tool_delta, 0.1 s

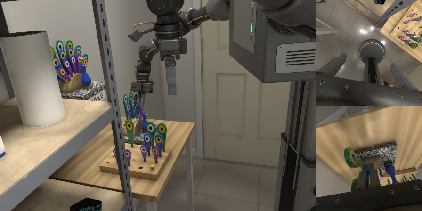R -138 547 1351, -15 90 -41, 94 0 -35, 5. L 17 223 698, 0 100 0, -1 0 100, 110. Base. Camera 663, -3 38 92, 100 8 0

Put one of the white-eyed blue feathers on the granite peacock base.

R500500501500500500515 L500500500 B500500500
